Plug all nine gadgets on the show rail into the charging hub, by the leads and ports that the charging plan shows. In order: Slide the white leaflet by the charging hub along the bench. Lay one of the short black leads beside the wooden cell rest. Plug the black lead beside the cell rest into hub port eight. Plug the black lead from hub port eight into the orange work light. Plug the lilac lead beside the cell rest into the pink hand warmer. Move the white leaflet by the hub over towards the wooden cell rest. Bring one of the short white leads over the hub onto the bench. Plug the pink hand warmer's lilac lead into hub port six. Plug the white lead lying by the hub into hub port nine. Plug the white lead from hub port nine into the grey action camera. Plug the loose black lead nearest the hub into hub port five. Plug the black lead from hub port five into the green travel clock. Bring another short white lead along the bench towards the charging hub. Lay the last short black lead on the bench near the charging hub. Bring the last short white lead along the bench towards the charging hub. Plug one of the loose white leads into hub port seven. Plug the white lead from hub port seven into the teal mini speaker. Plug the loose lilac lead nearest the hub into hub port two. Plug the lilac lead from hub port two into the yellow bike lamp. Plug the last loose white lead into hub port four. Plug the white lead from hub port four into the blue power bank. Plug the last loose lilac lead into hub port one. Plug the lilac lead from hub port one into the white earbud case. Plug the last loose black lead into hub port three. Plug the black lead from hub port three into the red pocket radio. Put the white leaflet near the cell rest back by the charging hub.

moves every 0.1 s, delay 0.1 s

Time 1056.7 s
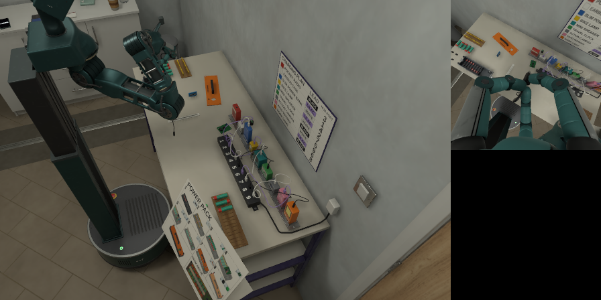C549 R444685536545576546543527414004t500492637i513507652m493504636e447708487

hold
hold
hold
hold
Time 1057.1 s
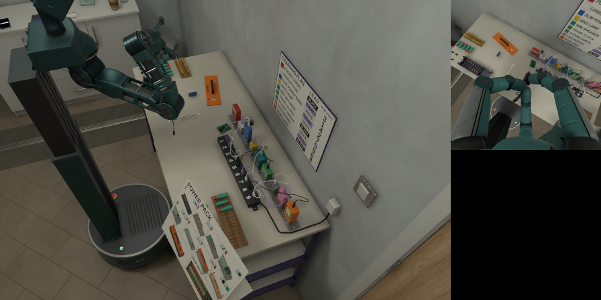C549 R444685536545576546543527414004t500492637i513507652m493504636e447708487

hold
hold
hold
hold
